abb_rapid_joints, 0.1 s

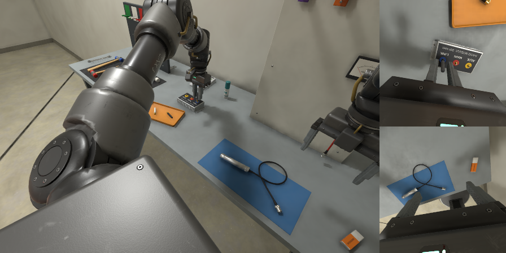R joints 129 -17 -127 76 -49 47 -172, 523 71 193, 0 0 -100, 0 -100 0, 110. L joints -62 144 -6 61 -17 50 -39, 567 630 64, -1 0 -100, -17 99 0, 22. Torso joints 603. Camera 100 67 545, 44 59 -68, 80 -60 0
T_ROB_R: MoveAbsJ [128.7,-16.6,-127.0,76.1,-48.8,46.8,-172.2], vmax, fine, tool0;
T_ROB_R: g_MoveTo 110.0;
T_ROB_L: MoveAbsJ [-62.3,143.6,-6.0,61.2,-16.7,50.3,-38.6], vmax, fine, tool0;
T_ROB_L: g_MoveTo 22.3;
Set_torso [603.5];

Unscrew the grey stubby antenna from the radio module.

T_ROB_L: MoveAbsJ [-62.3,143.5,-5.9,61.5,-16.6,49.8,-38.6], vmax, fine, tool0;
